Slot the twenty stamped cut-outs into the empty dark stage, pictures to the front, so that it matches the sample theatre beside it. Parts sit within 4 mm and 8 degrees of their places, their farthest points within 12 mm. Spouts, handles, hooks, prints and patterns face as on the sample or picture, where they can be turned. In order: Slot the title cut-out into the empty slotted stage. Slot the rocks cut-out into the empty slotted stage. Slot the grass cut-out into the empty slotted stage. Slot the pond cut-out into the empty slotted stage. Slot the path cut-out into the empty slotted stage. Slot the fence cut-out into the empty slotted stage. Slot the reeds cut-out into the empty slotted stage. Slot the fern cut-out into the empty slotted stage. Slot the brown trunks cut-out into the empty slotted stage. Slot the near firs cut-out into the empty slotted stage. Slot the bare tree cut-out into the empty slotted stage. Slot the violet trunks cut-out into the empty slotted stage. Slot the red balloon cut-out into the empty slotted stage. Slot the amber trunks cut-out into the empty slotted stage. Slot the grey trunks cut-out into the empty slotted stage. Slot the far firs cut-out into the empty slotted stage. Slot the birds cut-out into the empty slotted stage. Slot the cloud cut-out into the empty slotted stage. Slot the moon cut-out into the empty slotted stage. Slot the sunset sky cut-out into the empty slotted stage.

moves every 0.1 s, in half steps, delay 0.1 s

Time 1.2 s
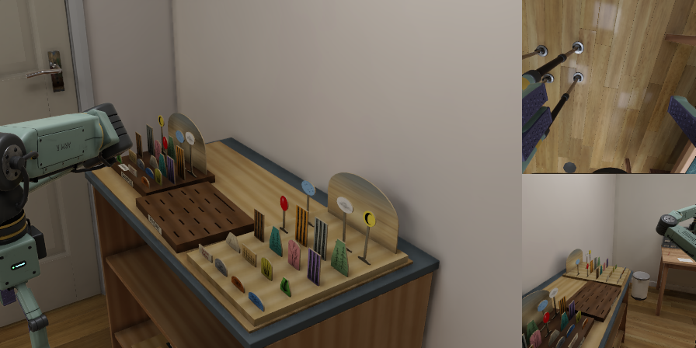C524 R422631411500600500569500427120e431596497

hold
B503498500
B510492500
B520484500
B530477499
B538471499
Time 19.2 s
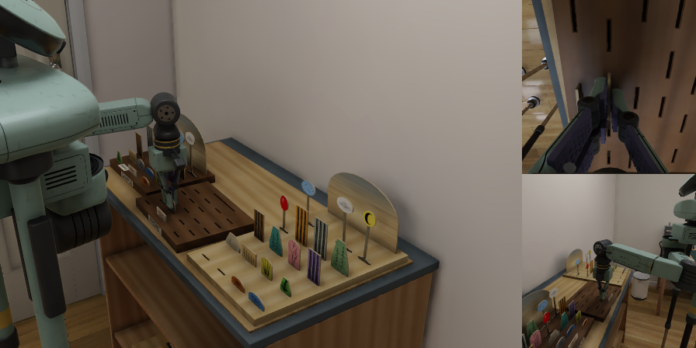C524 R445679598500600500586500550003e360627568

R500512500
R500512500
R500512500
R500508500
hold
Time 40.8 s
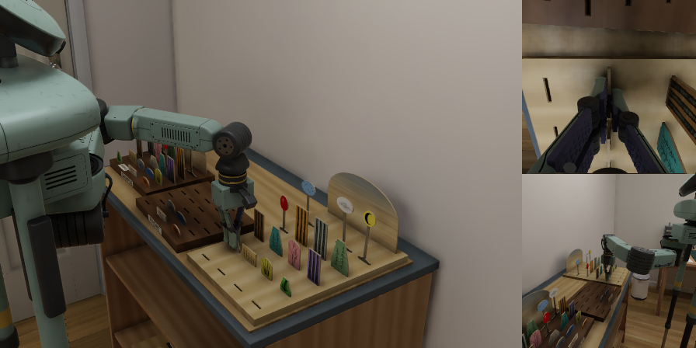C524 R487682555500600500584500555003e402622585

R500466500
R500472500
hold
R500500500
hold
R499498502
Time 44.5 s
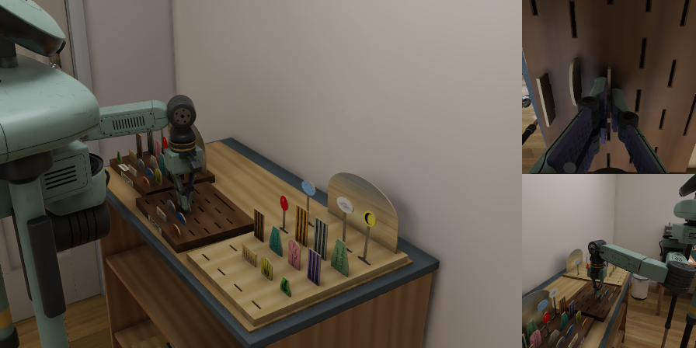C524 R454681599500600500586500551003e368629574

R500502500500500500510
R500502500500500500508
hold
hold
hold
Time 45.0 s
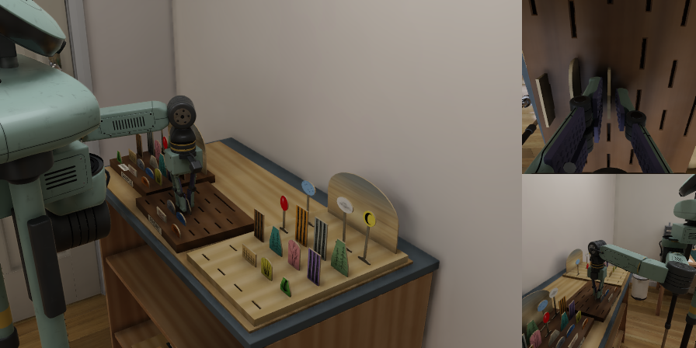C524 R454681599500600500586500551014e368629574

hold
hold
R500482500
R502464497
R512452484
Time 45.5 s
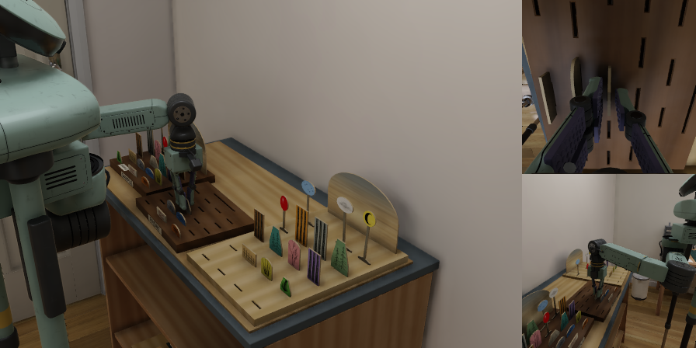C524 R455677599500600500586500551014e368627574

R524448468
R541458443
R554474423500498500500
R562488412
R565496411498498499500
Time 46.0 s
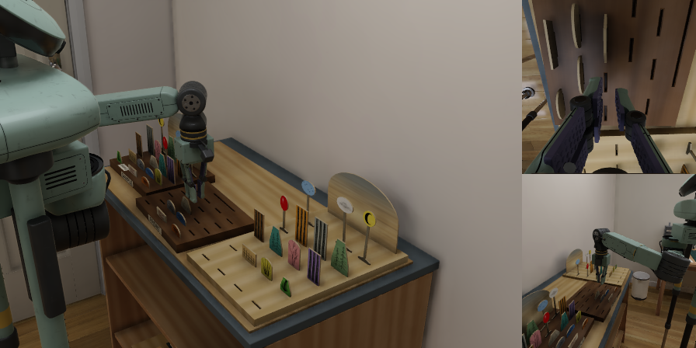C524 R464668585500600501586500552014e374621576

R565500411498496499500
R562500412497496500510
R562500412
R562500412500498500500
R564500413
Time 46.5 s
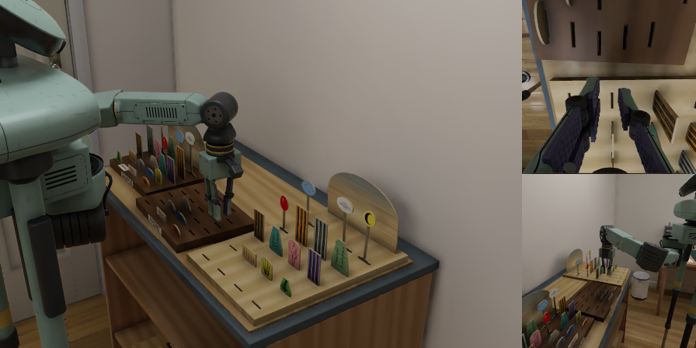C524 R483668559499600500584500554024e397615583

R563502415498498499500
R554510423
R544520436498498499500
R529526459
R513526483
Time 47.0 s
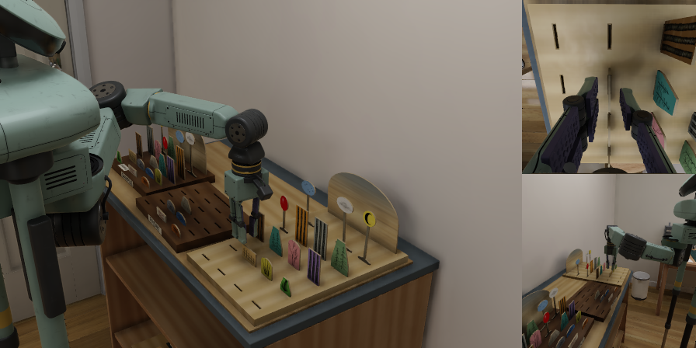C524 R496672541499600500583500555024e417612584

R504516495
hold
hold
hold
R500524500e505518504
R500546500
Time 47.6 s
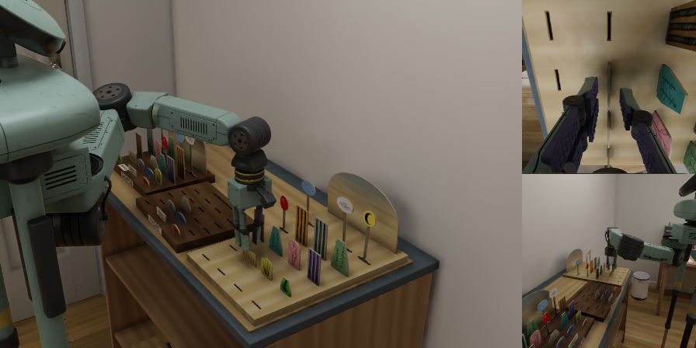C524 R497674541500600500583500555024e418614584

R500544500
R499528502500500500476
R500514500
R500506500
hold
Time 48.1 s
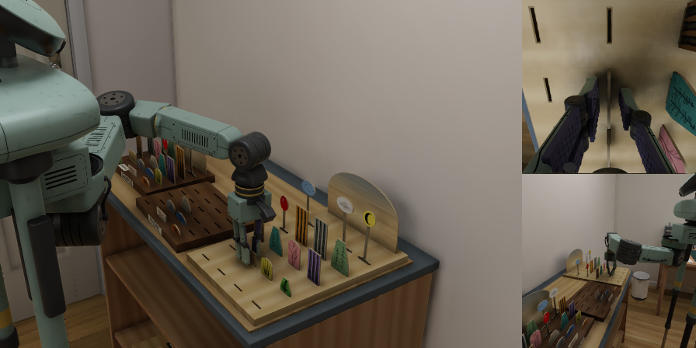C524 R497682540500600500583500555015e418618585

hold
hold
R500498500
R500482500
R500466500
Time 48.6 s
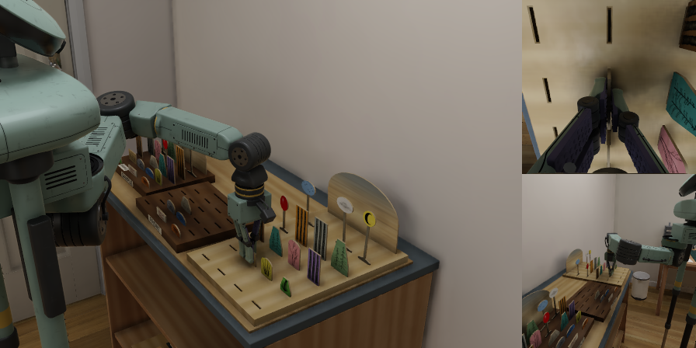C524 R497682540500600500583500555003e418617585

R500472500
hold
hold
hold
R495486506
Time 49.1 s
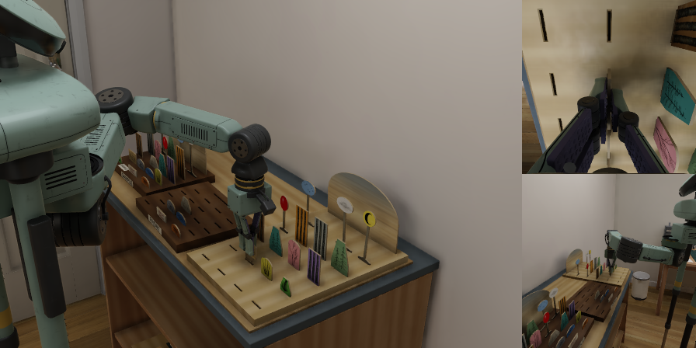C524 R497678541500600500583500555003e418615585

R487472517
R467468540
R448472561500502500500
R437478575
R432482582
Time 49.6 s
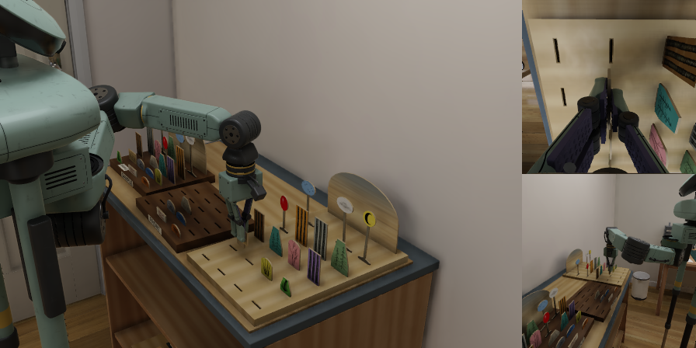C524 R489671550500600500584500555003e402615584

R430486582502502501500
R431486581
R432486582502502501500
R434486583
R432488582
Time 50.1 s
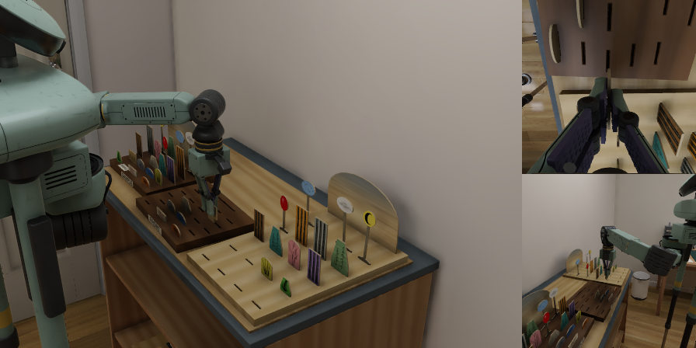C524 R470667572500600500585500553003e379619578

R430486582500502500500e437496467
R431486581e445476463
R432486582502502501500
R431488583
R432492582502502501500
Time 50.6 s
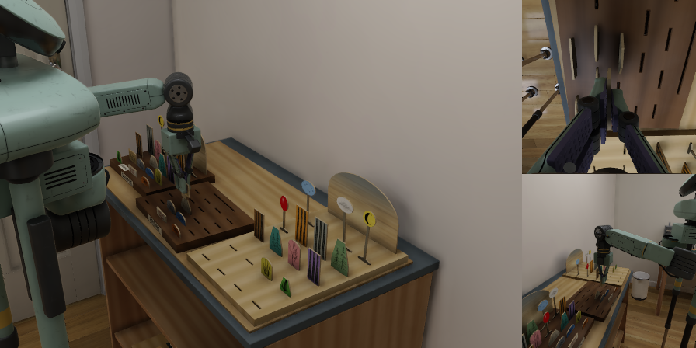C524 R451663594500600500586500552003e364618570

R436506577
R443524567502502501500
R464546543
R483560522
R496554505
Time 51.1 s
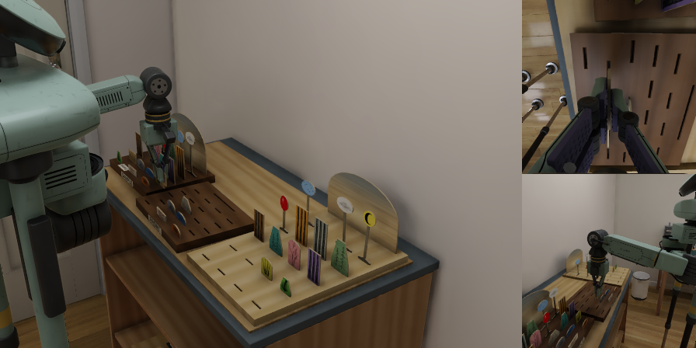C524 R437669611500600500586500551003e359624567

R500538500
R501520498
hold
hold
R500500500
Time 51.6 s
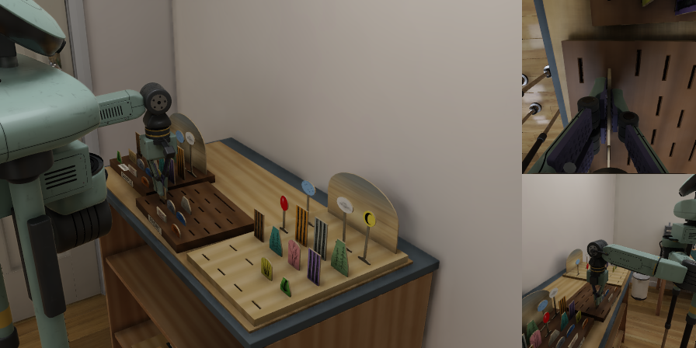C524 R437676611500600500586500551003e359626567

hold
R500504500
R500510500
R500512500
R500512500
R500512500
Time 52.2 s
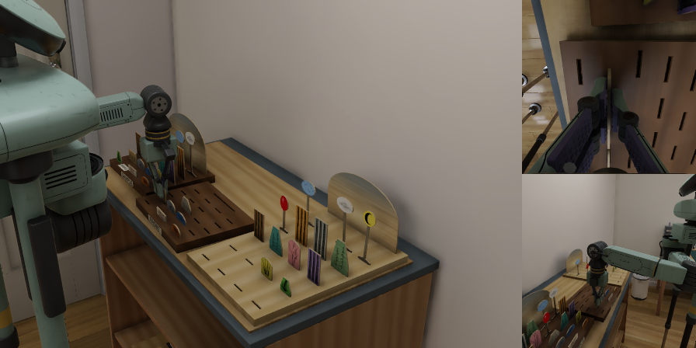C524 R437678611500600500586500551003e359627567

R500512500
R500512500
R500510500
R500508500
hold
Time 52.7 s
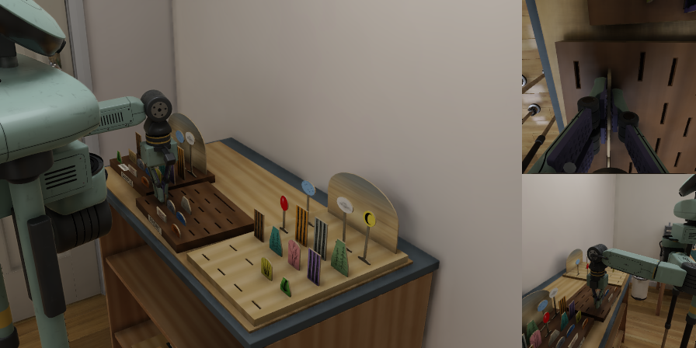C524 R437681611500600500586500551003e358629567

hold
R500502500500500500510
R500502500500500500508
hold
hold
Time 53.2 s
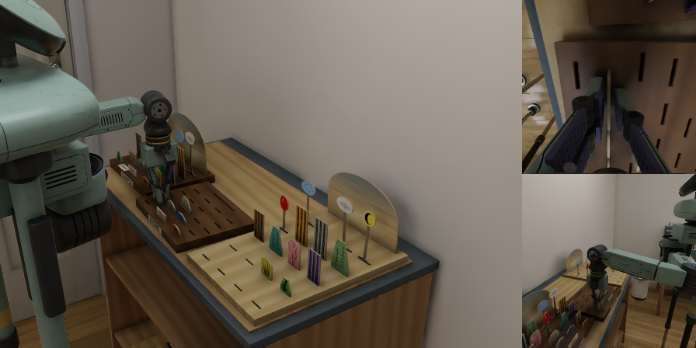C524 R437681611500600500586500551014e358629567

hold
hold
hold
R500482500
R502464497
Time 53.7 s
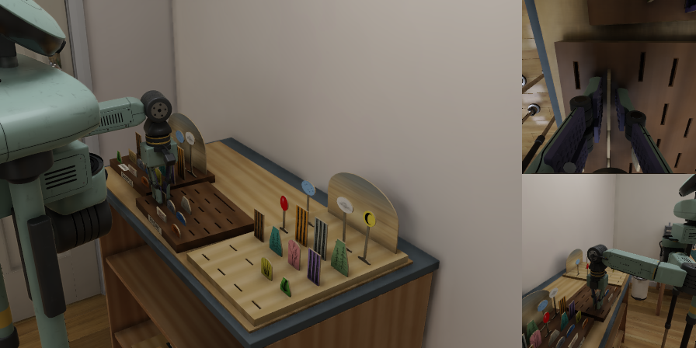C524 R437680611500600500586500551014e358628567

R512450484
R527446468
R545458444
R560472425499498502500
R568486418
